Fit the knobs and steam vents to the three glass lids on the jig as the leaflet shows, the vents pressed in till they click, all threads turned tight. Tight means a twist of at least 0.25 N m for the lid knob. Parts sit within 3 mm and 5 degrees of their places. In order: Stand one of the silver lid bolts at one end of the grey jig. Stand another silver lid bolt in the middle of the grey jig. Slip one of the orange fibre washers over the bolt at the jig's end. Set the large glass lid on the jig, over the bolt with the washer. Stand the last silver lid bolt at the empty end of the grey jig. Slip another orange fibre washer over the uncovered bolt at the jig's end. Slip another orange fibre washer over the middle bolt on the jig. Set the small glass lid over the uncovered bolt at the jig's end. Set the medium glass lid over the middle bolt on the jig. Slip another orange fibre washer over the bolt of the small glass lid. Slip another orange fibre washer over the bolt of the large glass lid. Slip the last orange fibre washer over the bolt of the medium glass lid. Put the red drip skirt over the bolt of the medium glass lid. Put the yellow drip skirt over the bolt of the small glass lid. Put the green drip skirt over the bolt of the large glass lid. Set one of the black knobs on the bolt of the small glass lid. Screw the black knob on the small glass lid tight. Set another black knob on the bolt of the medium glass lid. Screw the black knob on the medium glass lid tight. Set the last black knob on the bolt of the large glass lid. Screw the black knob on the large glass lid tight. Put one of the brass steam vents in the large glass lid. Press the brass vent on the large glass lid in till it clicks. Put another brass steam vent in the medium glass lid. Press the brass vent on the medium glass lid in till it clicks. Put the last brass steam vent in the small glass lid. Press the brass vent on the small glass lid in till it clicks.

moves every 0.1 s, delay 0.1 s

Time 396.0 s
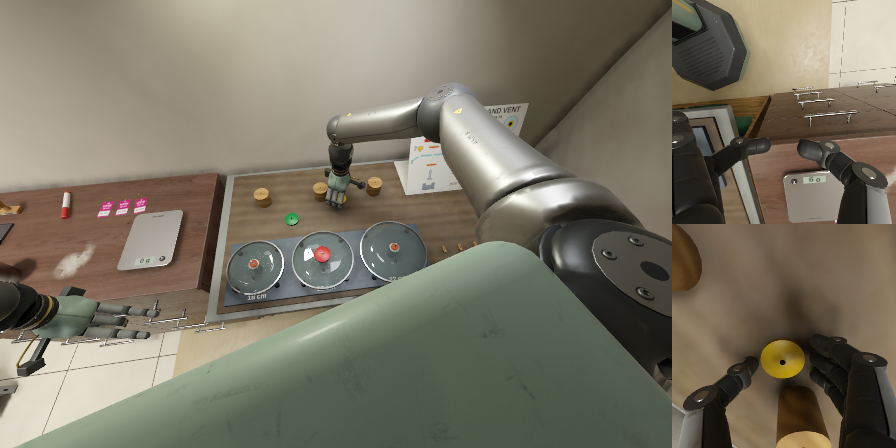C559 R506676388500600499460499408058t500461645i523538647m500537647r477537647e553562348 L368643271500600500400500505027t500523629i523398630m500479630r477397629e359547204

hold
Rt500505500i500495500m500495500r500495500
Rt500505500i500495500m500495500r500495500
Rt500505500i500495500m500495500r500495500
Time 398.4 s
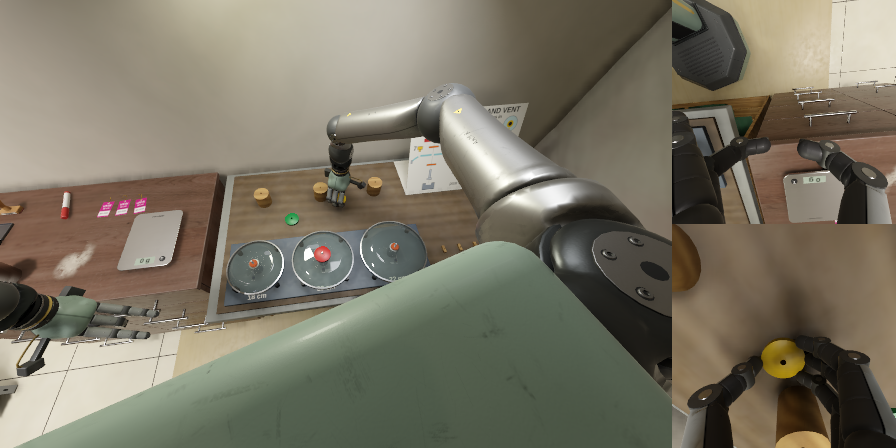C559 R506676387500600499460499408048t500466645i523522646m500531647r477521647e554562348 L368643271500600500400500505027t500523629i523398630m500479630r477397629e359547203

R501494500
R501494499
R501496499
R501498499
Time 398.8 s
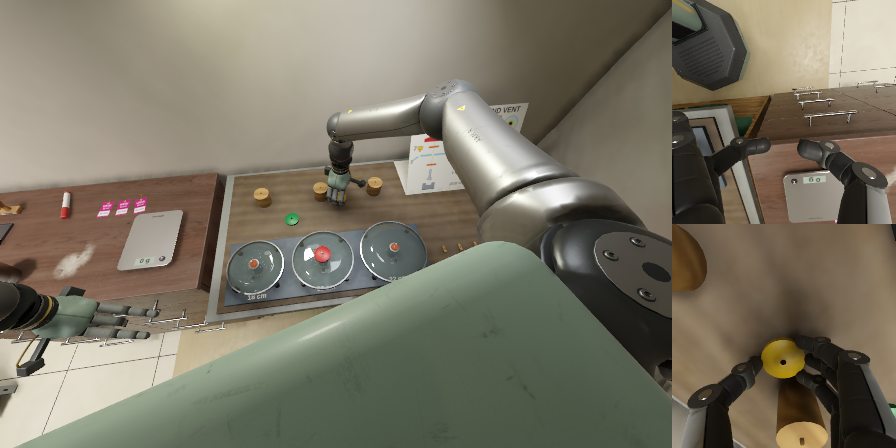C559 R507673388500600499460499408048t500466645i523522646m500531647r477521647e555561348 L368643271500600500400500505027t500523629i523398630m500479630r477397629e359547203

hold
hold
hold
R496494490e501491501
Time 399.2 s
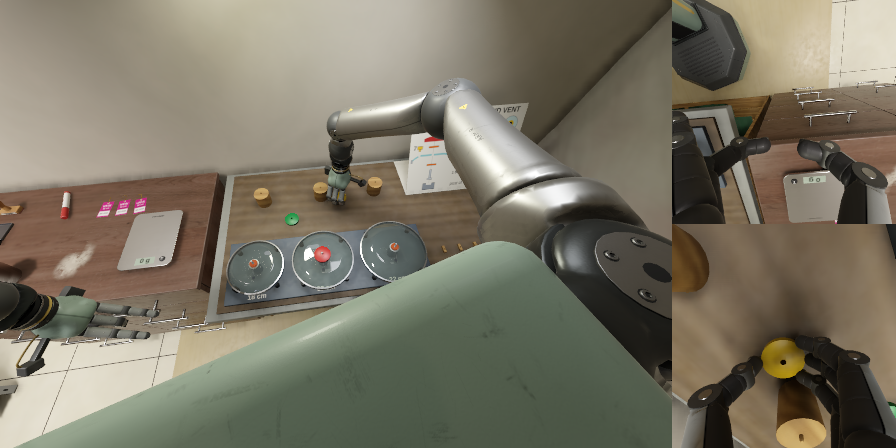C559 R507673387500600499460499408048t500466645i523522646m500531647r477521647e555560348 L368643271500600500400500505027t500523629i523398630m500479630r477397629e359547203

R491487479
R486480470
R483476464
R482474461
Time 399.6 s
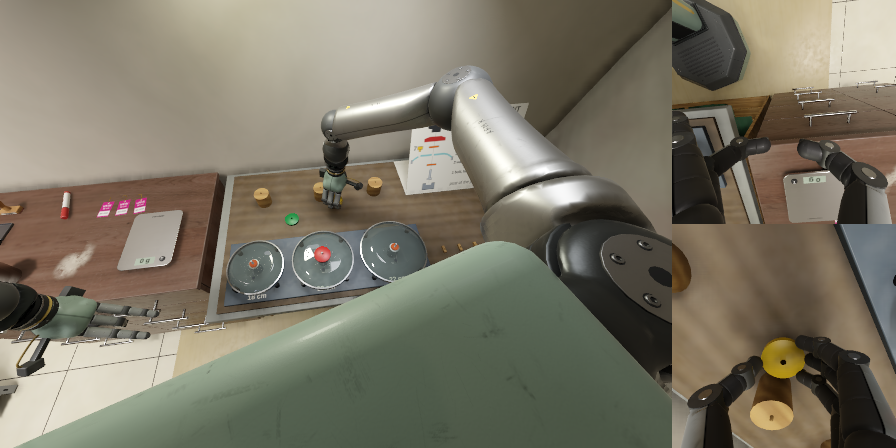C559 R502666378500600500460500408048t500466645i523522646m500531647r477521647e557556348 L368643271500600500400500505027t500523629i523398630m500479630r477397629e359547203

R481475460
R478478460
R475481460
R471487461
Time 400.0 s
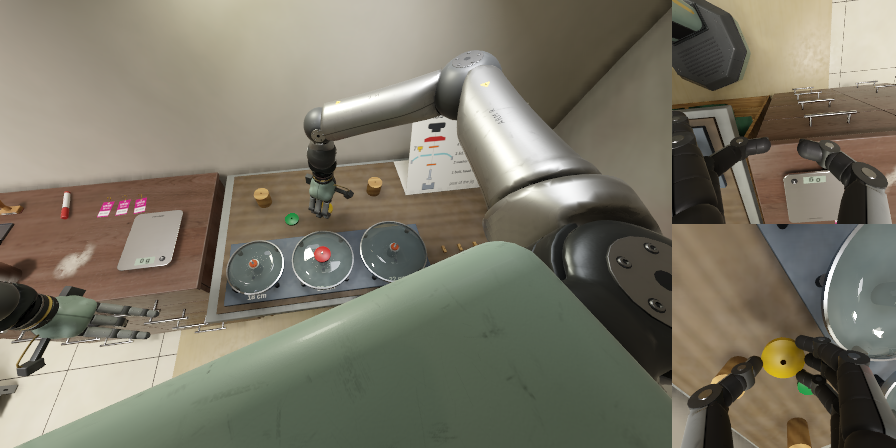C559 R492655361500600500460500408048t500466645i523522646m500531647r477521647e557551349 L368643271500600500400500505027t500523629i523398630m500479630r477397629e359547203

R468493463e471497499
R465497463e467499497
R464499464e465502495
R463499464e463503493
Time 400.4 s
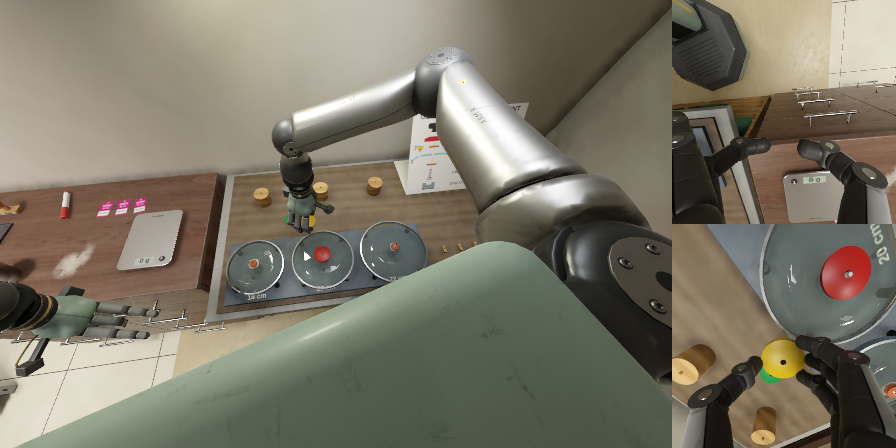C559 R477651345500600500460500408048t500466645i523522646m500531647r477521647e546549348 L368643271500600500400500505027t500523629i523398630m500479630r477397629e359546203

R463498465499500501500 Le500498501
R463499469
R464498473
R462495477e460492485
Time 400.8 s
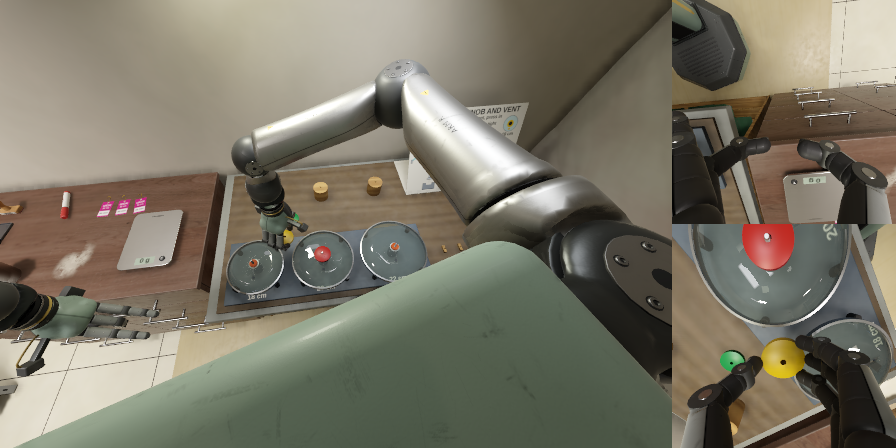C559 R461651331500600499460499408048t500466645i523522646m500531647r477521647e530552345 L368643271500600500400500505027t500523629i523398630m500479630r477397629e359547203

R463497479e458487483
R463496482e461489481
R463496483
R463495484
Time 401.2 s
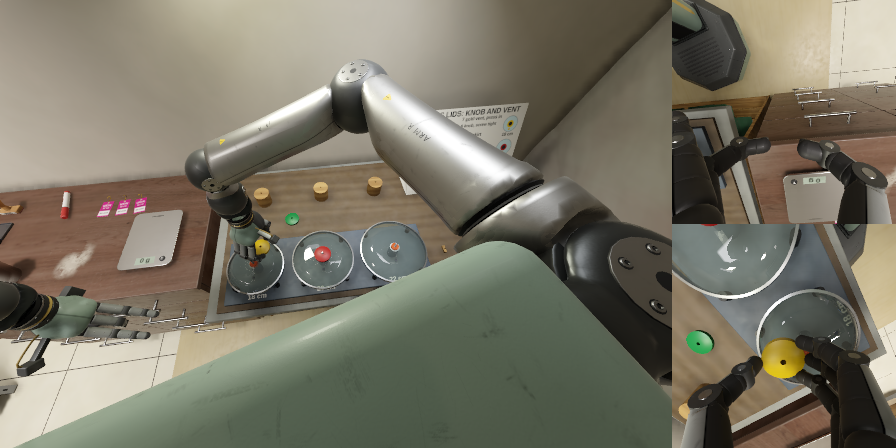C559 R444649323500600499460499408048t500466645i523522646m500531647r477521647e512549338 L368643271500600500400500505027t500523629i523398630m500479630r477397629e359547204

R468499484
R481504490
R494508496
R501506501
